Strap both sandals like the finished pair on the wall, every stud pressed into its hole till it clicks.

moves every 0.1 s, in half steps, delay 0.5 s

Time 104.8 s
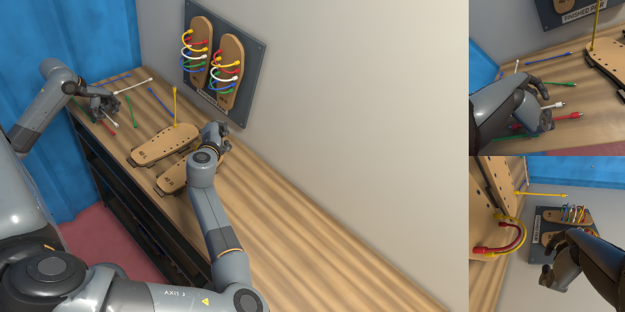C548 R521660409566551556453470583008t517529608i525564609m506544575r487540567e525633276 L416685443522595477455489411008t517471608i525437609m506456575r487460567e356683365

hold
hold
L501502498
L500506496502502501500
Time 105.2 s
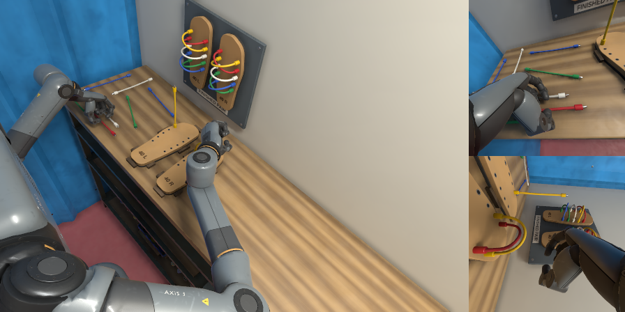C548 R521661409566551556453470583008t517529608i525564609m506544575r487540567e525633276 L414689443524594476459487410008t517471608i525437609m506456575r487460567e356683361

L501508494e484494492
L501508494e480492494
L499510497e487496495
L500512500e491498495
L500512500e491496495
L500510500e491496495
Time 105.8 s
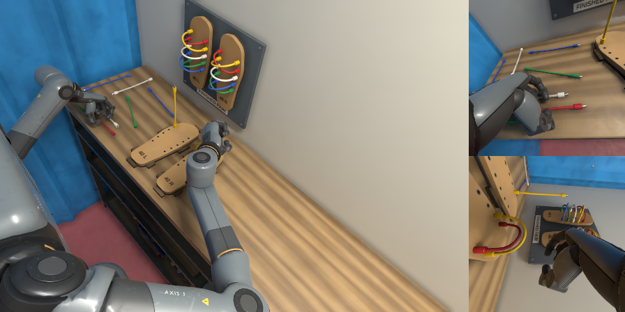C548 R521661409566551555453470583008t517529608i525564609m506544575r487540567e525633276 L414690442524594476458488410008t517471608i525437609m506456575r487460567e354682360

L500512500e493498496
L500498500e503502499
hold
hold
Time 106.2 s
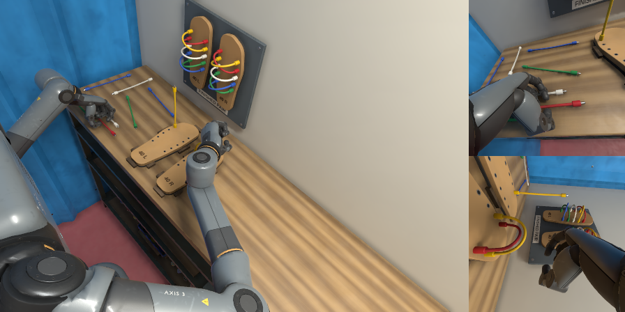C548 R521661409566551556453470583008t517529608i525564609m506544575r487540567e525633276 L414693442524594477458488410008t517471608i525437609m506456575r487460567e352681359

hold
hold
hold
L500504500t500499500i500503500
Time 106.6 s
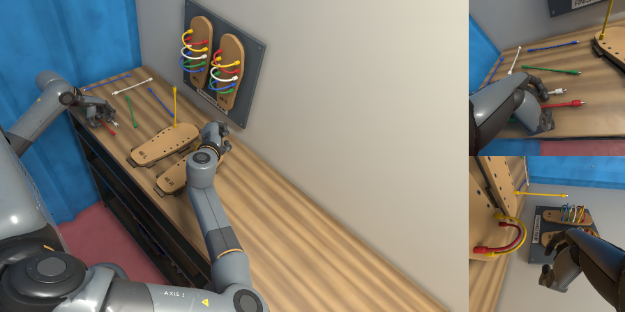C548 R521660408566551556453470583008t517529608i525564609m506544575r487540567e525633276 L414693442524594477458489410008t517471608i525437609m506456575r487460567e352681359

Lt500497500i500505500
L498504499
Lt500497500i500505500
Lt500497500i500505500
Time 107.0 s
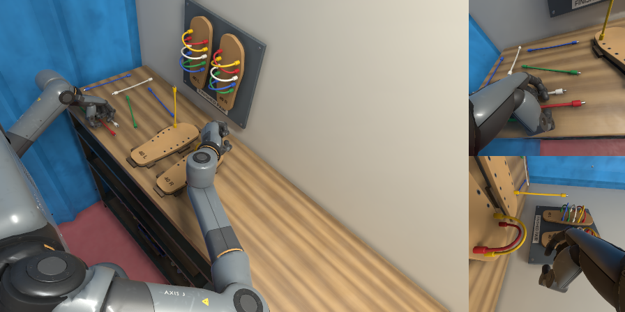C548 R521661408566551556453470583008t517529608i525564609m506544575r487540567e525633276 L414693442524594477458488410008t517471608i525437609m506456575r487460567e352681359

Lt500497500i500505500
Lt500497500i500506500
Lt500496500i500506500
Lt500496500i500506499
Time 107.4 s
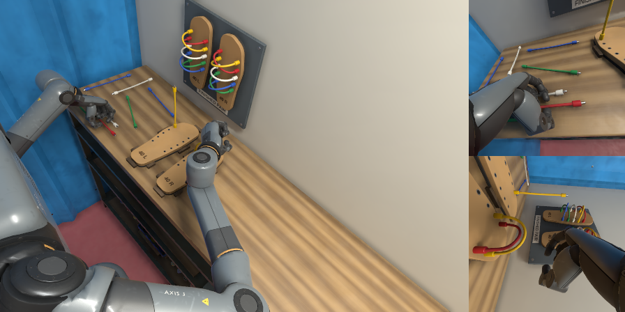C548 R521661409566551556453470583008t517529608i525564609m506544575r487540567e525633276 L414693442524594477458488410004t517469608i525440609m506456575r487460567e352681359

Lt500496500i500505499
Lt500496499i500505498
L501502498t500495499i500501499
L501498498t501494497i500506496
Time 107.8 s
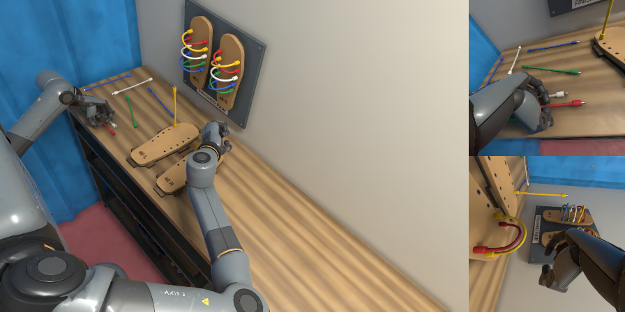C548 R521661409566551556453470583008t517529608i525564609m506544575r487540567e525633276 L414693442524594477458488410000t517465608i525446609m506456575r487460567e352681359

L500492500t503483490i499516488m500500497r500500497
L500486500t505475482i498524479
L500480500t506472478i498526475m500500497r500500497
L500476500m500500497r500500497
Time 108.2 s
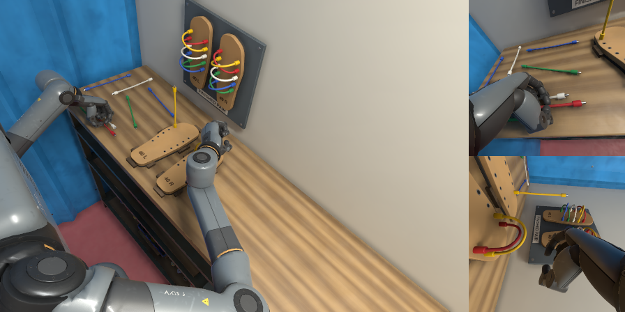C548 R521661409566551556453470583008t517529608i525564609m506544575r487540567e525633276 L414693442524594477458488410000t517463609i524448610m506456575r487460567e352681359

L501476498i498526475m500500497r500500497
L500484500t505472478m500500497r500500497
L500494500m500500497r500500497
Lt506471478i498527474m500500497
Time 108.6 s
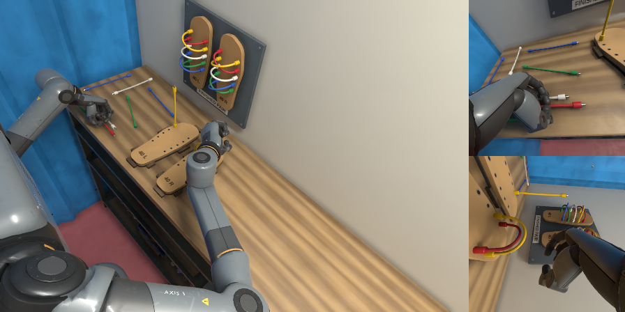C548 R521661409566551556453470583008t517529608i525564609m506544575r487540567e525633276 L414691442524594476458488410000t518462609i524448610m506456572r487460564e352681361

Lm500500497r500499497
L500498500m500500497
L503484504m500500497
L506466510m500499498r500499499
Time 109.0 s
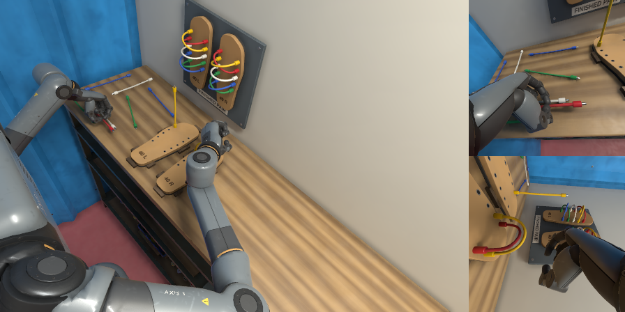C548 R521661409566551556453470583008t517529608i525564609m506544575r487540567e525633276 L414687442524594477458488410000t518462609i524448610m506456569r487460561e352681362

L519444524
L536432539r500499499
L556440552
L574460557
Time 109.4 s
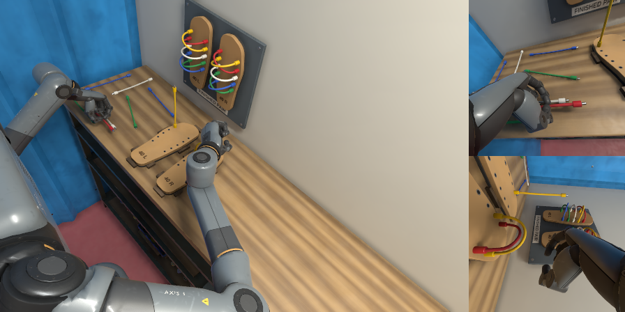C548 R521661409566551556453470583008t517529608i525564609m506544575r487540567e525633276 L414686442524594476458488410000t518462609i524448610m506456565r487459557e352681363

L586492555501500498500
L593520547
L590544536
L581558527501500498500
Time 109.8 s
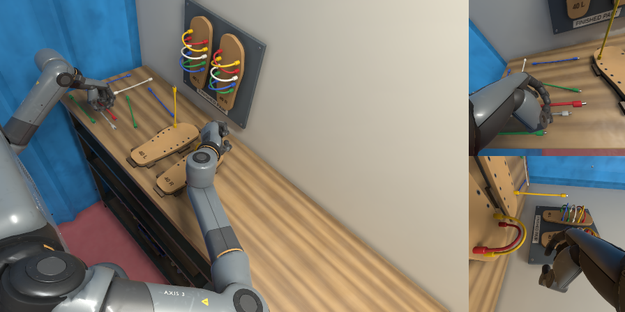C548 R521660408566551556453470583008t517529608i525564609m506544575r487540567e525633276 L420674448524594477458488410000t518462609i524448610m506455563r486458556e359680381

L557562516
L535558507
L515552501
L504542500
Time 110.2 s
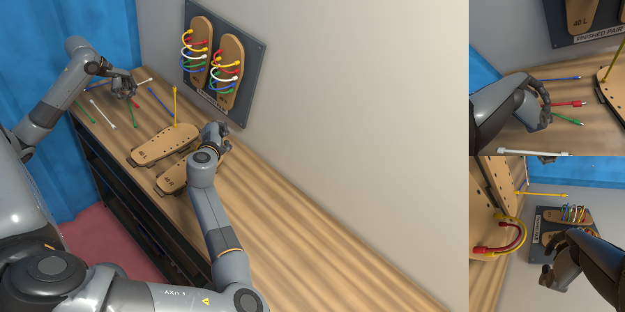C548 R521661409566551555453470583008t517529608i525564609m506544575r487540567e525633276 L439674459524594476458488410000t518462609i524448610m506455563r486457556e370677393

L500530500
L501520498
hold
L498502499
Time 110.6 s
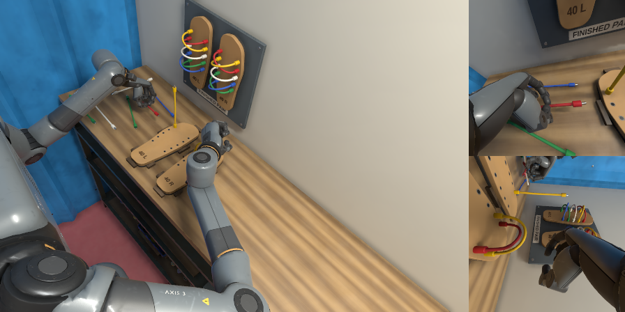C548 R521661409566551555453470583008t517529608i525564609m506544575r487540567e525633276 L450686463525594476458488410000t518462609i524448610m506455563r486457556e373678392

hold
hold
L500500500i498527474
Lt504479485i499520483m500501503r500501502
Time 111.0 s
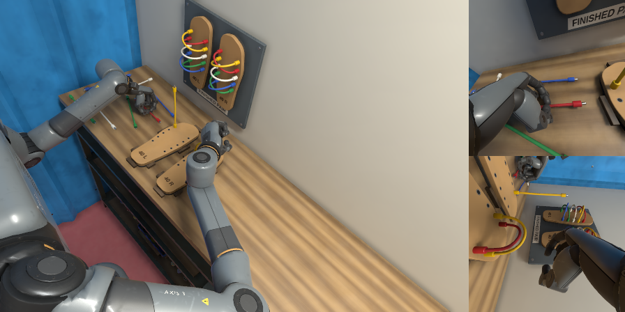C548 R521661409566551556453470583008t517529608i525564609m506544575r487540567e525633276 L450692463525594476458488410000t518462609i524448610m506455563r486457556e372679390

Lt501495494i500503493m500502507r500501505
Lt499508499i501490498m500499508r500502509
Lt499510499i501488499m500501508r500501508
Lt499511501i501488501m500500505
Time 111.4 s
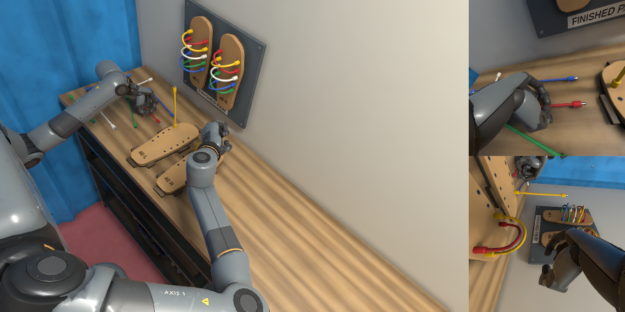C548 R521661409566551556453470583008t517529608i525564609m506544575r487540567e525633276 L450692463525594476458489410000t518462609i524448610m506455563r486457556e372679390

Lt500505501i500495501r500500502
hold
Li500501500
Lt500499500i500501500
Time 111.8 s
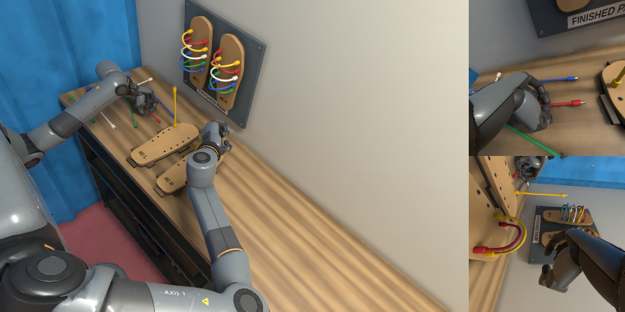C548 R521661409566551556453470583008t517529608i525564609m506544575r487540567e525633276 L450692463525594476458489410000t517464607i525443607m506456571r487459563e372679390

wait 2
L500498500
L501488498
L504476493
L516466479499506502500
L528462468499510502500
L531482467497510501500
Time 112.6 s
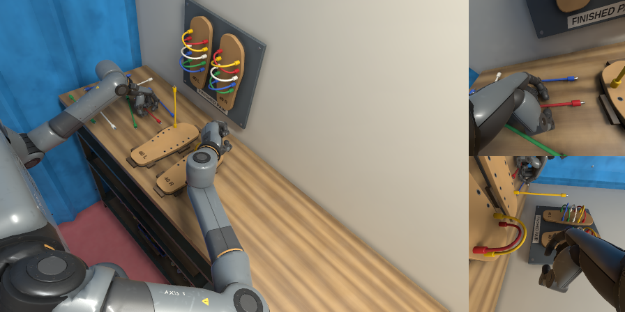C548 R521661409566551556453470583008t517529608i525564609m506544575r487540567e525633276 L450692463525594476458489410008t517471608i526436609m506456574r487460566e372679390

L527510471498510499500
L516524483500506500500
L505524496
L498514499
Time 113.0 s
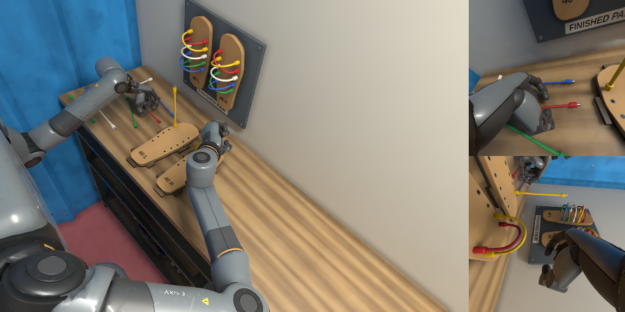C548 R521661409566551556453470583008t517529608i525564609m506544575r487540567e525633276 L452687460524594476456488411008t517471608i526436609m506456574r487460566e374679392

hold
hold
hold
L502500501
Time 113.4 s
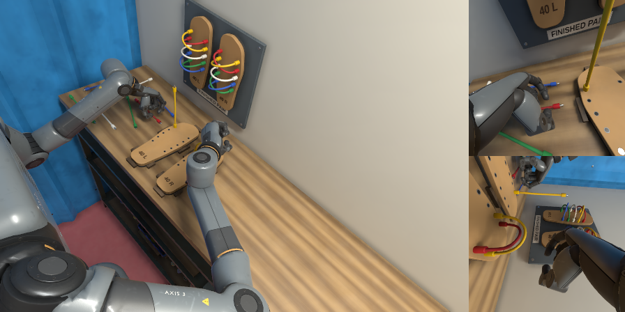C548 R521661409566551555453470583008t517529608i525564609m506544575r487540567e525633276 L457688455522594474451487414008t517471608i526436609m506456574r487460566e375679390

L504502505
L505506507
L505508507501502498500
L503510504
L500510500500500500500
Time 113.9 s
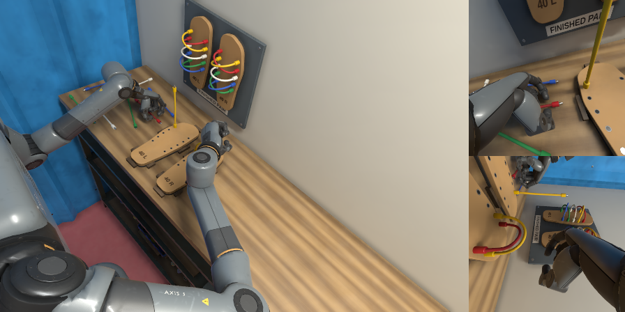C548 R521661409566551556453470583008t517529608i525564609m506544575r487540567e525633276 L457690455522594474451487414008t517471608i526436609m506456574r487460566e375680390

L500510500
L500510500
L498512499
L498512499
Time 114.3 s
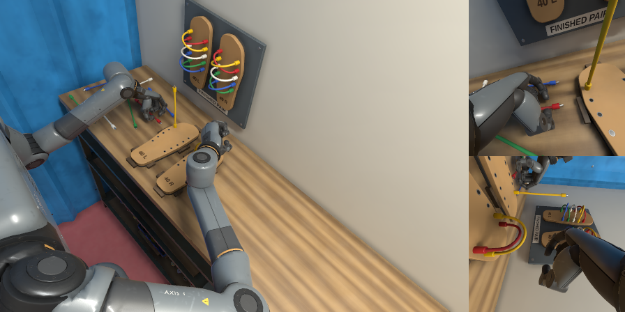C548 R521661409566551556453470583008t517529608i525564609m506544575r487540567e525633276 L458691456522594474450488414008t517471608i525436609m506456574r487460566e375679390

L500500500
Li500500501
hold
hold
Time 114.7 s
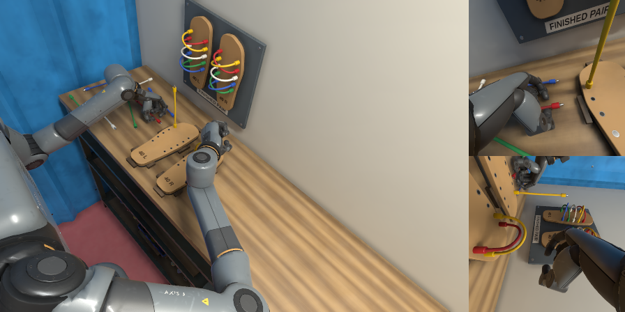C548 R521661409566551556453470583008t517529608i525564609m506544575r487540567e525633276 L458693456522594474450488414008t517471608i526436609m506456574r487460566e375680389

hold
hold
hold
L501502498t500496500i499505500
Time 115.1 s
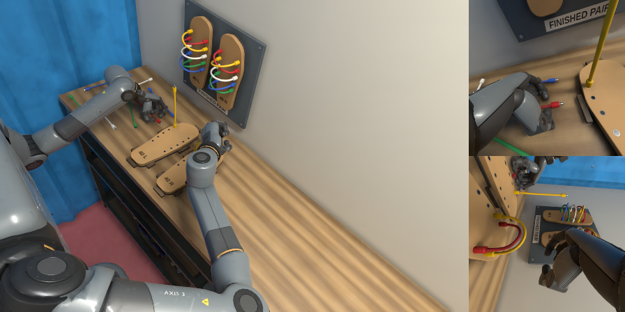C548 R521661409566551555453470583008t517529608i525564609m506544575r487540567e525633276 L458694456522594474450488414008t517471608i525437609m506456574r487460566e375680389

L499504497
Lt500496500i499505500
Lt500497500i499505500
hold
Lt500497500i500505500
Lt500497500i500505500
Lt500496500i500505500
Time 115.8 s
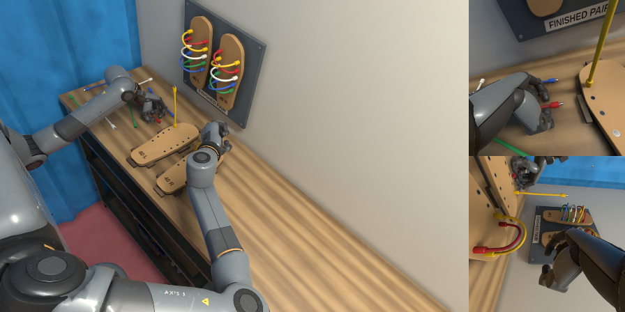C548 R521661409566551556453470583008t517529608i525564609m506544575r487540567e525633276 L458694456522594474450488414003t517467608i525441609m506456574r487460566e375680389

Lt500496500i500505499
Lt501495497i500505497
Lt502483491i499515489m500500498r500500498
Lt504474483i498523480m500500497r500500497
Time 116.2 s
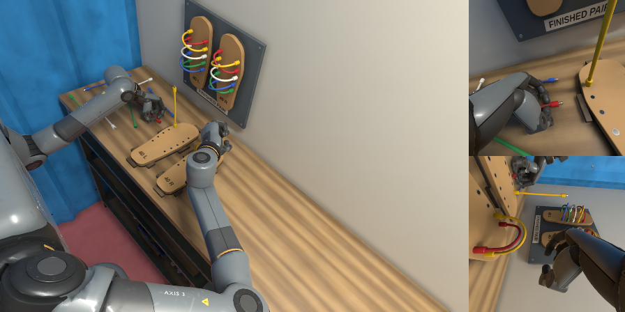C548 R521660408566551556453470583008t517529608i525564609m506544575r487540567e525633276 L458694456522594474450488414000t517465608i525446609m506456574r487460566e375680389

L500498500t505472481i498524478m500500497
L500492500m500500497r500500497
L501484503t504474483i498523480m500500497r500500497
L500478500t504478486i499520484m500500497
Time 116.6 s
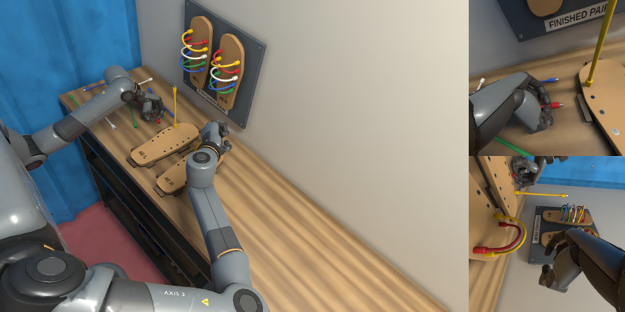C548 R521660408566551556453470583008t517529608i525564609m506544575r487540567e525633276 L458694456522594474450488414000t518464608i524448609m506456574r487460566e375680389

L500476500t503481489i499517487m500500497r500500497
L500476500t502485492i499514491m500500497
L500484500t502486493i499513492m500500497r500499497
Li499513491m500500497r500499497
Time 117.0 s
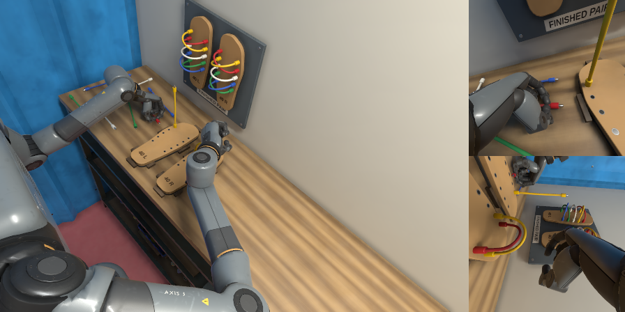C548 R521661409566551556453470583008t517529608i525564609m506544575r487540567e525633276 L458693456522594474450488414000t518463607i524449608m506456570r487459563e375680390

Lm500500497
Lm500499498r500499499
L498498499
L498488495503504499500r500499500
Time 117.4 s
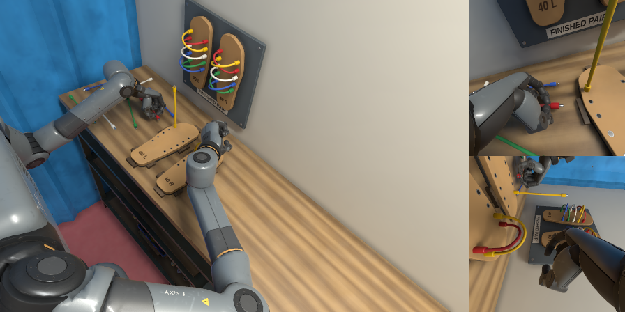C548 R521661409566551556453470583008t517529608i525564609m506544575r487540567e525633276 L458688456522594474450488414000t518463608i524449609m506456567r487459559e376679391

L496478486507512499500
L493476467518526500500
L490478447527540501500
L491484436537552499500
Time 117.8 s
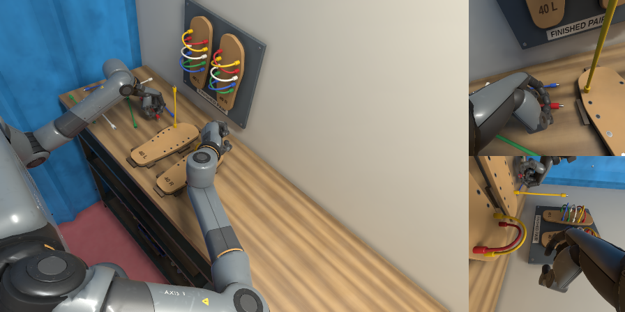C548 R521661409566551555453470583008t517529608i525564609m506544575r487540567e525633276 L458688456522594474450488414000t518463608i524449609m506455563r487458557e376679391

L494492431544558498500t502484491i499514490
L500494432547558497500t503481489i499517487
L508490438548556496500t503479487i498519485
L520488445550552495500t504476485i499521482
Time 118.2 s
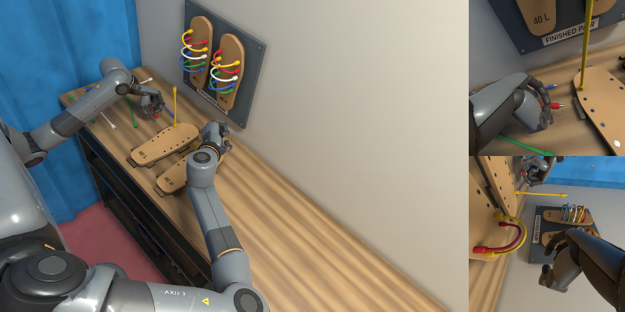C548 R521661409566551555453470583008t517529608i525564609m506544575r487540567e525633276 L457684451519596480439496421000t518463608i524449609m506455563r486457557e370679390

L530486452554550492500t504474483i498523480
L540482462555548490500t505472480i498525477
L553480472557546490500
L571476485559544486500
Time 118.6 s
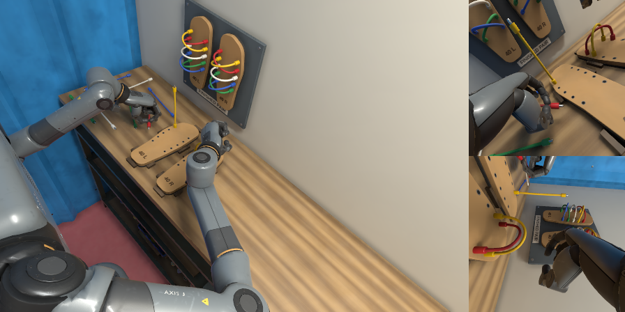C548 R521661409566551556453470583008t517529608i525564609m506544575r487540567e525633276 L456681437517598507412518457000t518463608i524449609m506455563r486457557e356678384

L587472498559540483500
L598470511553534481500
L598470520546528481500
L577476521533518486500
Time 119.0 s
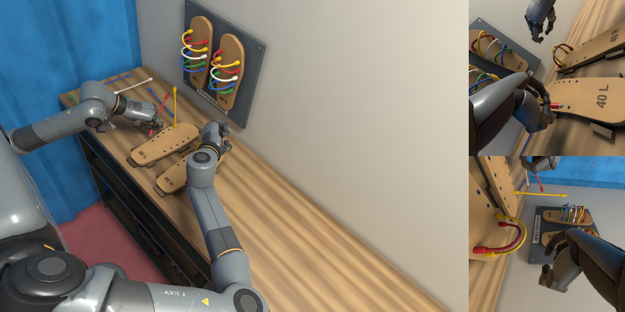C548 R521660409566551556453470583008t517529608i525564609m506544575r487540567e525633276 L464677428530587538405531503000t518463608i524449609m506455563r486457557e349674385

L550484517521510491500
L525490509510504494500
L505496503502502496500t504474482i498524479
L500500500t503477485i498521482m500499499r500499499
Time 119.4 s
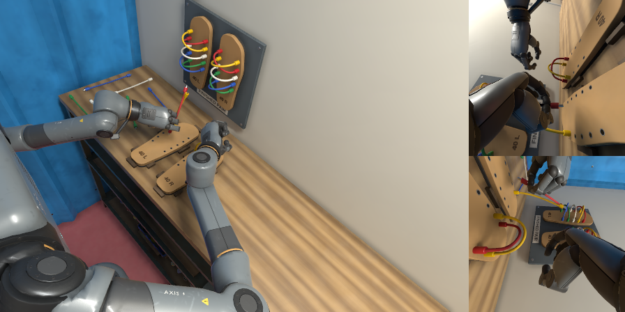C548 R521661409566551555453470583008t517529608i525564609m506544575r487540567e525633276 L484670429553561559416532543000t518463608i524449609m506455563r486457557e358672396

Lt503481488i499518486m500499498r500499498
Lt502485492i499514490
Lt501486493i499513491
Lm500501501r500500501
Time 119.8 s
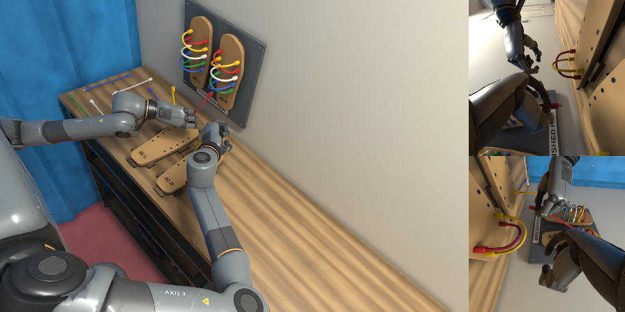C548 R521661409566551555453470583008t517529608i525564609m506544575r487540567e525633276 L494667432561549563421530553000t518462608i524449609m506455563r486457557e362672399

hold
hold
Lm500500501
hold
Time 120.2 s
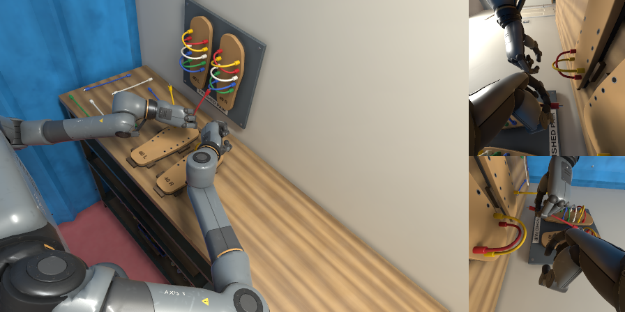C548 R521661409566551556453470583008t517529608i525564609m506544575r487540567e525633276 L494667432561549562421531553000t518463608i524449609m506454561r486457555e362672399

hold
hold
hold
hold
